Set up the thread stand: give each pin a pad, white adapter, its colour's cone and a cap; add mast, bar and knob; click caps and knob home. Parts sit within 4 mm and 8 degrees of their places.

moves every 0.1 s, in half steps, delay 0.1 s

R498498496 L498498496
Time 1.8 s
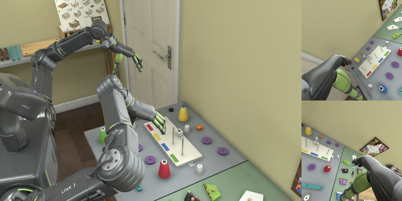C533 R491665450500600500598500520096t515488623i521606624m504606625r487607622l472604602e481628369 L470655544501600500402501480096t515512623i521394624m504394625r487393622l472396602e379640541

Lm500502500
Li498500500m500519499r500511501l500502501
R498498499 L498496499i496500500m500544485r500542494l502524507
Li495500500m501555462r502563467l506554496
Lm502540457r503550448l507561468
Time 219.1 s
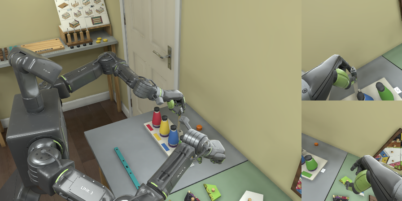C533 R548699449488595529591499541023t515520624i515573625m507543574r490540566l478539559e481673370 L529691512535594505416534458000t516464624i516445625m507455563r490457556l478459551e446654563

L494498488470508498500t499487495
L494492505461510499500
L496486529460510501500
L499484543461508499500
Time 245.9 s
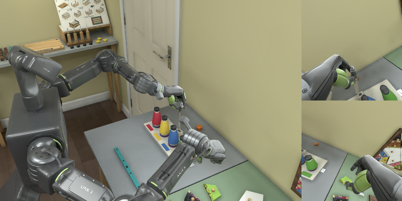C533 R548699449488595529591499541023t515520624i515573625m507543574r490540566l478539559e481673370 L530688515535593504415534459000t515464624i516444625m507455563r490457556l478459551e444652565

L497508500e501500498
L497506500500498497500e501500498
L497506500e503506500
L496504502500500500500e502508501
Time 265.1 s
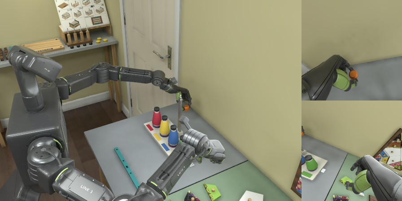C533 R548699449488595528591499541023t515520624i515573625m507543574r490540566l478539559e481673370 L538722573527589464420500440014t516473624i515432625m507456567r490459560l479460554e426675584

L424452562499504502500t500497499i500504499m500500499
L421452557497504500500
L417452551498506499500m500500501r500500501l500500501
L414450545t501495500e423480529
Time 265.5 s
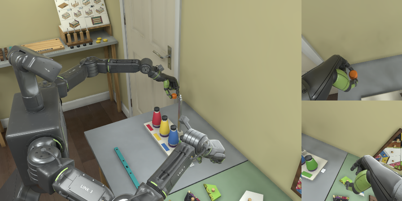C533 R548699449488595529591499541023t515520624i515573625m507543574r490540566l478539559e481673370 L522712586526589463418500442014t515473624i515432625m507456566r490458559l478460554e409672592

L411450540500504500500t501494499i501505499e419480524
L410452534499504502500e421486518
L406454529499504502500t501493498i501506499m500500499r500500499l501500499e419488514
L407454524500504500500i501507499r500500498
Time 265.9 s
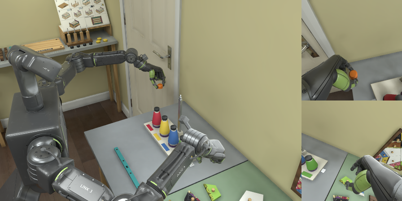C533 R547699449488595528591499541023t515520624i515573625m507543574r490540566l478539559e481672370 L505703594526589462417500444014t516473624i515432625m507456567r490458560l478460555e395669596

L407454524500506500500m500500498l500499498
L412458521t500494499
L427468517r499499499
L445484512500502500500
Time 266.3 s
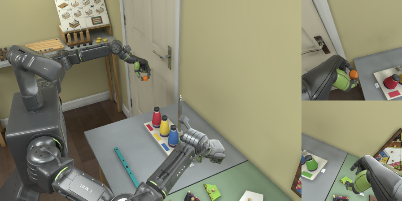C533 R547699449488595528591499541023t515520624i515573625m507543574r490540566l478539559e481672370 L483693600525589462415501447013t516473624i515432625m507456565r490458558l478459553e374666597

L468500507t500495499i500505499
L486510502499502502500t500496499i500504499m500500501r500500501l501500501
L494508501m500500502r500501502l501501501
Ll501501502
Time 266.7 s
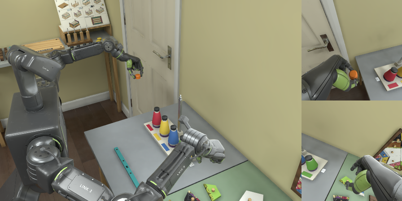C533 R547699449488595528591499541023t515520624i515573625m507543574r490540566l478539559e481672370 L478693602524589461415500448014t516473624i515432625m507456565r490458558l478459553e370667596

Lm500500502
hold
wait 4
L501496496
hold
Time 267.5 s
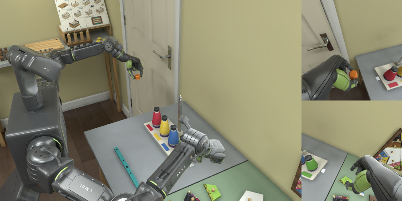C533 R548699449488595528591499541023t515520624i515573625m507543574r490540566l478539559e481672370 L477694602524589461415500448014t516473624i515432625m507456568r490458560l479460554e370667596

hold
hold
R481492506t500505500i500496500
R462490515
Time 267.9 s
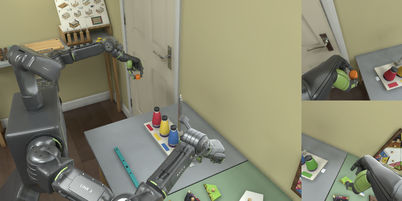C533 R547699449488595528591499541023t515520624i515573625m507543574r490540566l478539559e481672370 L478694602524589461415500448014t516473624i515432625m507456568r490458560l479460554e370667596

R437504526
R417526534i500499500
R407540537502498501500t501506499i501495499m500500498r500500499l501501499
R406544539t500501500i500499500m499500500r500500501l501500500
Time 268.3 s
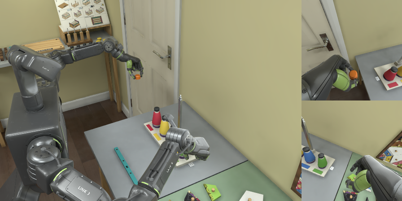C533 R533702456488595529591499541017t515525624i515569625m507543574r490540566l478539559e479673367 L477694602524589461415500448014t516473624i515432625m507456568r490458560l479460554e370667596

R409546538t500505499i500496499m500500499r500500499l500500499
R409546538502498501500t500499500i500501500m500500501r500500501l500500501
R409546538t500504499i500497499m500501500r500500499l500500499
R406546539502498501500t500499501i500501501m500500501r500500501l500500501e505522511
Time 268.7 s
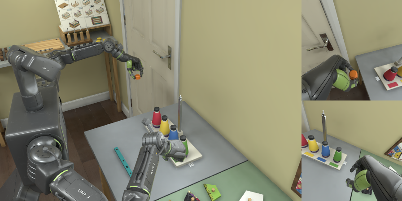C533 R513712464487595529591499542012t515528624i516567624m507543573r490540566l479539559e477678365 L478694602524589461415500448014t516473624i515432625m507456568r490458560l479460554e370667596

R406546539t500504500i500497500m500500499r500500499l500500499e509526521
R409546538t499496501i499502501m500500501r500500501l500500501e513532526
R409546538502498501500
R409546538
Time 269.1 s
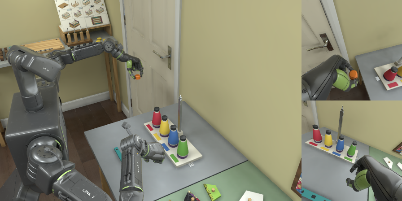C533 R493722473487594530590499543012t515529624i515567625m506543573r490540566l478539559e478684370 L477694602524589461415500448014t516473624i515432625m507456568r490458560l479460554e371667596

R409546538t500498500
R413546536502498501500
R428542530
R447536519
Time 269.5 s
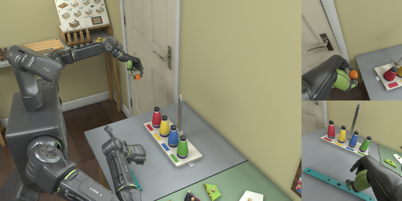C533 R474732482486594531590499544015t515525624i515568625m506543574r490540566l478539560e481695380 L478694602524589461415500448014t516473624i515432625m507456568r490458560l479460554e371667596

R466528510e500522524
R483522503e499512512
R496512499
hold
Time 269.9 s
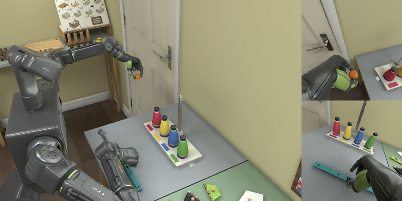C533 R468738484486594531590499544016t515525624i515568625m506543574r490540566l478539560e480701386 L477694602524589461415500448014t516473624i515432625m507456568r490458560l479460554e371667596

R498498499
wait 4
R500498497
R501498496
hold
hold
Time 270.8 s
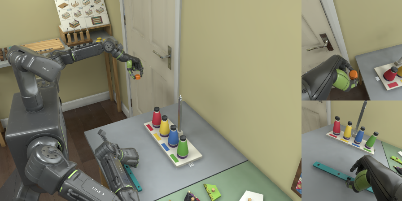C533 R468738484485594531590499544016t515525624i515568625m506543574r490540566l478539560e480702386 L478694602524589461415500448014t516473624i515432625m507456568r490458560l479460554e371667596

hold
R498500496
R497504493
R496508492499500502500
R496510492
